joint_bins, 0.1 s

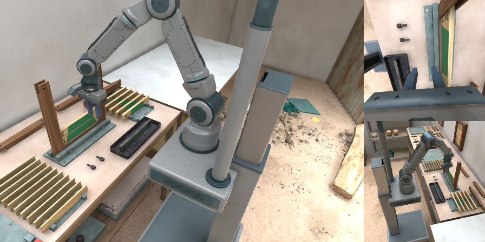R joints 5 27 25 115 -17 42 -59, 495 119 170, 0 0 -100, 100 -1 0, 32. Torso joints 536. Base. Camera -167 770 827, 30 -74 -60, -89 -45 10

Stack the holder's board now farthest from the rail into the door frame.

139 124 128 136 129 124 118 61 128 128 128 128
